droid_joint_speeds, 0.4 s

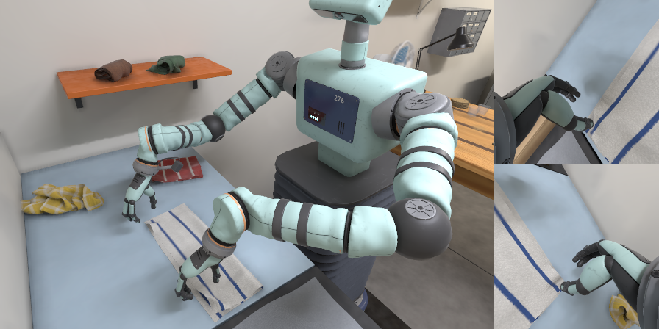R joints 51 25 -22 82 64 -100 45, 599 -151 863, -14 -4 -99, 94 31 -15, 43, tips 12 12 104, 18 68 106, 3 67 106. L joints 74 49 -72 91 76 -75 78, 573 138 865, -15 2 -99, -98 14 15, 47, tips 12 -10 105, 18 -69 106, 3 -69 105. Torso joints 235. Base. Camera 731 502 1414, -49 -69 -53, -82 57 3

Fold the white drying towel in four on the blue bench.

[0.00, 0.00, 0.00, 0.02, 0.00, 0.01, -0.01, 0.45, 0.001, -0.004, 0.000, 0.000, 0.000, 0.000, 0.000, 0.002, 0.000, 0.00, 0.01, 0.00, 0.02, -0.01, 0.01, 0.00, 0.38, 0.000, 0.000, 0.000, 0.000, 0.000, 0.000, 0.000, 0.000, 0.000, 0.000, 0.000, 0.000, 0.000]
